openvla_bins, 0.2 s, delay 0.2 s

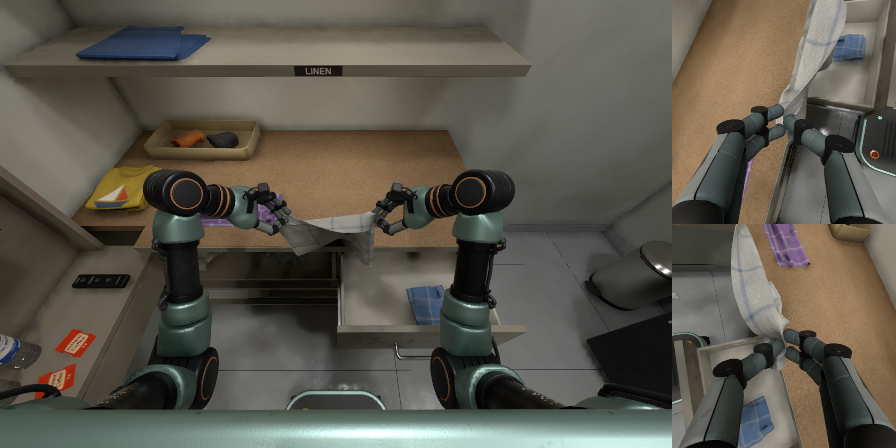R 105 -18 594, -53 14 83, 23 -92 30, 0, tips 0 -9 146, 12 7 147, -12 7 148. L -126 -18 594, 53 14 83, 24 92 -30, 0, tips 0 8 145, 12 -8 148, -12 -5 145. Base. Head 0 52. Camera 1460, 0 -62 -79

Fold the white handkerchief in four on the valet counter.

128 131 119 128 124 131 0 128 128 128 128 128 128 128 128 128 128 130 119 128 134 125 0 128 129 129 128 128 128 128 128 128 128 128 128 128 128
